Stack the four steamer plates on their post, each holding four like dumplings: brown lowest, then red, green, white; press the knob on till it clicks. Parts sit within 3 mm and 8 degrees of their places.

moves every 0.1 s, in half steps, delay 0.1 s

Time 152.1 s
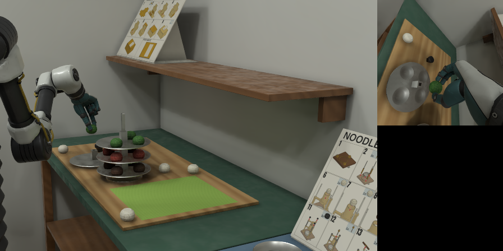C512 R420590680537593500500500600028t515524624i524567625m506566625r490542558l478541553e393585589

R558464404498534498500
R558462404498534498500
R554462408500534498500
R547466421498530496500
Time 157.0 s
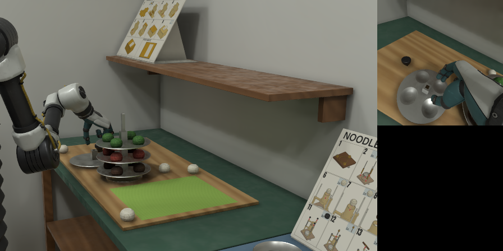C512 R422605680482594530586500551042t515519625i524575625m506575625r490540566l479539559e400588577

R485518523517514509500
R491506511
hold
hold
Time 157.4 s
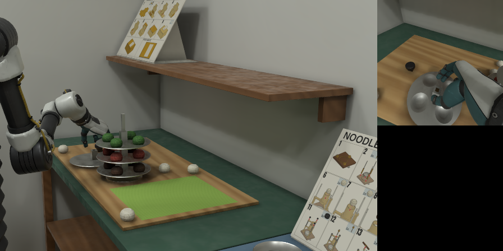C512 R420608685480589541590500544042t515519625i524575625m506575625r490540566l479539559e395589578

hold
hold
R500496498
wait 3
R498518498500502500500t500506500i500496500m500495500
R498538498
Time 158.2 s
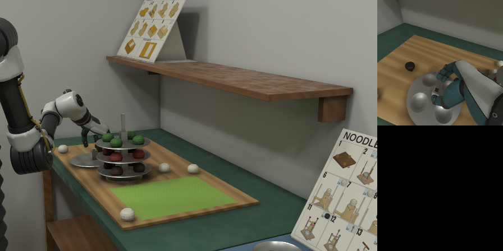C512 R420608685480589541590500544042t515519625i524575625m506575625r490540566l479539559e396589577

R498542498t500506499i500496500m500495500
R498530498t500505499i500496500m500495500
R498514498t500504500i500496500m500495500
Ri500496500m500495500
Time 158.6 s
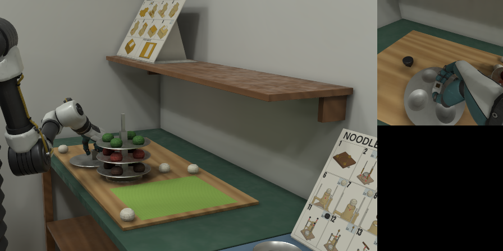C512 R420616685480589541590500544027t515526624i524569625m506568625r490540566l479539559e395589576

Rt500503500i500496500m500495500
Rt500504500i500496500m500495500
Rt500504500i500496500m501500500
Rt500499500i500496500m500501500
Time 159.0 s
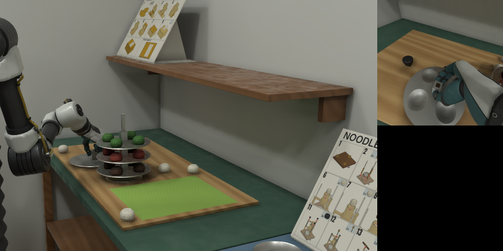C512 R420616685480589541590500544020t515529624i524564625m506563626r490540566l479539559e395590576

Ri500495500
Rt501508498i499498499m499496499
Rt502521493i499494497m499490496r500501498l500500498
R498494498t503531488i498489495m499486494r500500497l501500497
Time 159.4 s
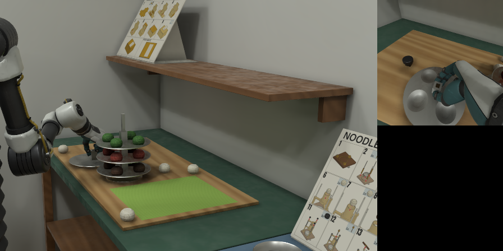C512 R420616685480589541590500544018t515530624i524562625m506563625r490540566l479539559e395590576

R500476498t504530487i498486495m500485493r500500497
R500452498t503529488r500500497l501501497
R500426500r500500497
R498410498r500500497l500500498
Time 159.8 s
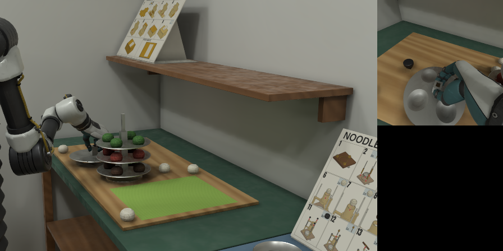C512 R420611685480589541590500544015t515532624i524562625m507563625r490540562l479540555e395589576

R498400496r500500497l500500498
R500394494
R502392494t504529488r500501498l500501498
R499392492
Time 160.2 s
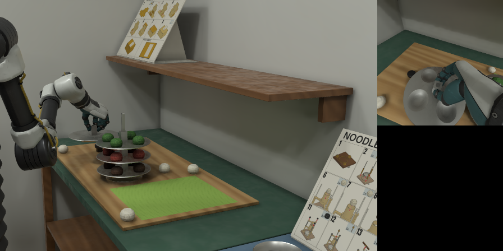C512 R420591684480589541590500544015t515532624i524562625m507563625r490540559l479540553e397587582

R499392492
R499394492m498485493r499501499l500501499
R501394492
R501394492
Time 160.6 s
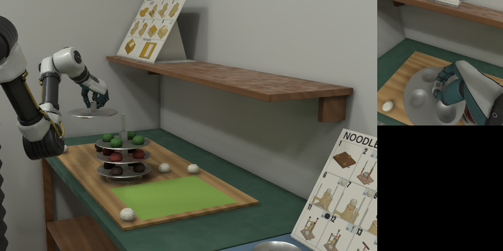C512 R421569683480589541590500544015t515532624i524562625m507563625r490541557l478541551e400583592

R499410492r500501499
R499430492
R498458494
hold
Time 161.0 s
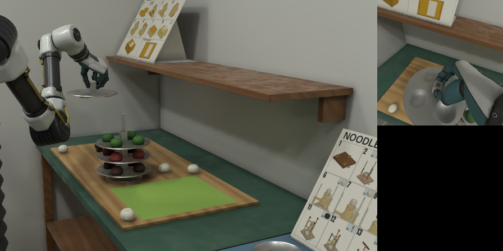C512 R421553681480589541590500544015t515532624i524562625m506563625r490542556l478542551e402576603

hold
hold
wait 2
R496496498
hold
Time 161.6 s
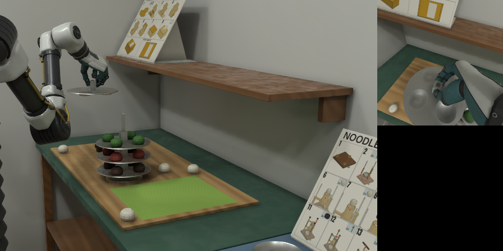C512 R421552681480589541590500544015t515532624i524562625m506563625r490542556l478542551e402575605

hold
hold
B499499500
B494494500
B488487500
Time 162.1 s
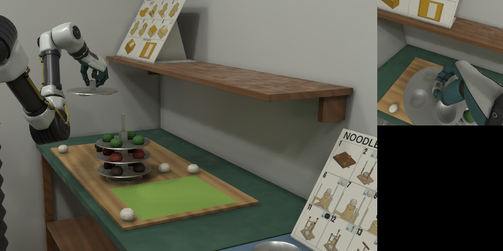C512 R421552681480589541590500544015t515532624i524562625m506563625r490542556l478542551e402575604

B482480500
B477475499
B473471499
B470469500
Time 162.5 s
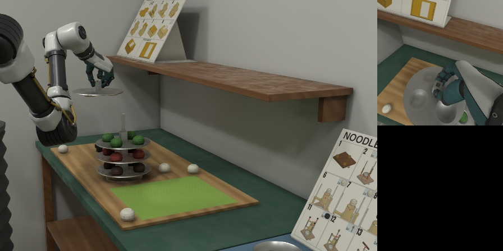C512 R428552675480589541590500544015t515532624i524562625m506563625r490542556l478542551e410575597

B469468500
B470469500
B473471499
B476475499
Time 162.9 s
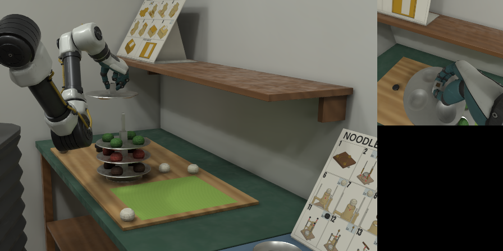C512 R442552662480589541590500544015t515532624i524562625m506563625r490542556l478542551e423575585

B481479500
B486485500
B493492500
hold
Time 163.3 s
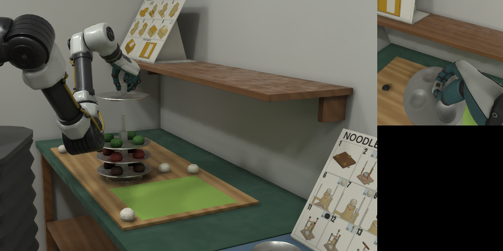C512 R452552653480589541590500543015t515532624i524562625m506563625r490542556l478542551e431575578

hold
hold
hold
hold
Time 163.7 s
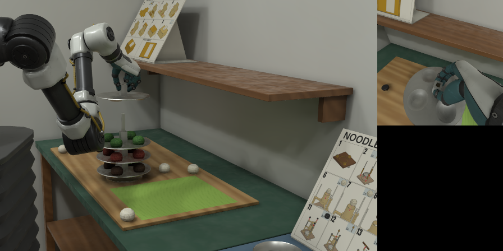C512 R451552654480589541590500544015t515532624i524562625m506563625r490542556l478542551e432575577

hold
hold
Rt503528489r500501499
hold
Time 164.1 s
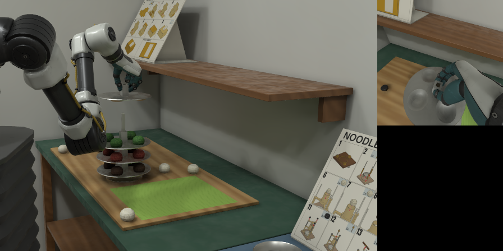C512 R452552653480589541590500543015t515532624i524562625m506563625r490542556l478542551e433575577

hold
R498512470
R500526444502500498500
R500532434
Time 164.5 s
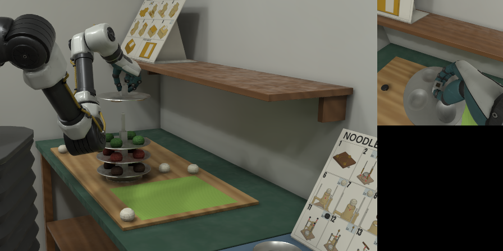C512 R452553652480589541590500543015t515532624i524562625m506563625r490543556l478542551e433576575

R498526442
R498516464
hold
hold
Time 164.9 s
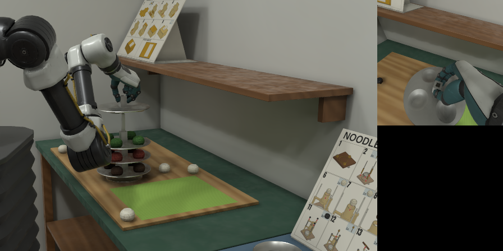C512 R452559641481589542590499543015t515532624i524562625m506563625r490543556l478542551e438582562

hold
hold
hold
R498498498
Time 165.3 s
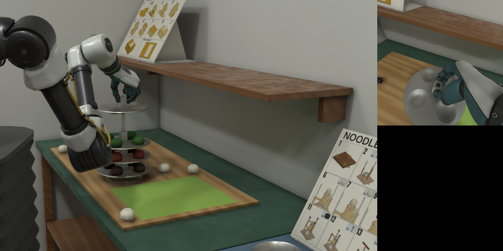C512 R452560641481589541590499543015t515532624i524562625m506563625r490543556l478542551e438581562

R498504498
R498508498
R498508498
R496508498
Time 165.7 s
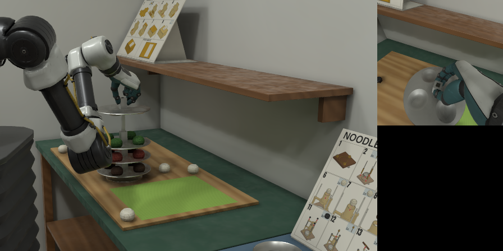C512 R452561641481589541590499543015t515532624i524562625m506563625r490543556l478542551e439582561

R496508498
R496508498
R498508498
R498508498
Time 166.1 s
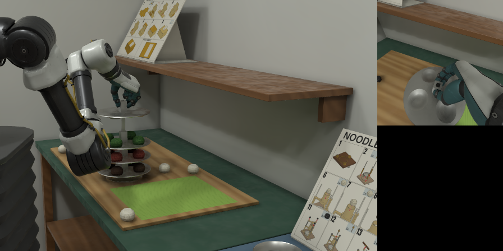C512 R452564641481589541590499543015t515532624i524562625m506563625r490543556l478542551e438583559

hold
hold
hold
R496504498500502500500
R498514498
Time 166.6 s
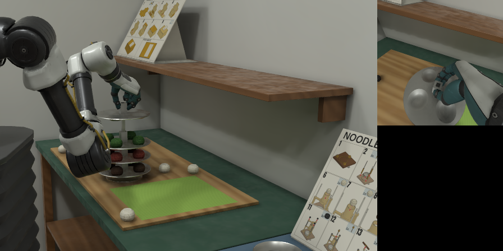C512 R452565641481589541590499543015t515532624i524562625m506563625r490543556l478542551e438583557

R498524498
R498530498
R498536498
R498534498
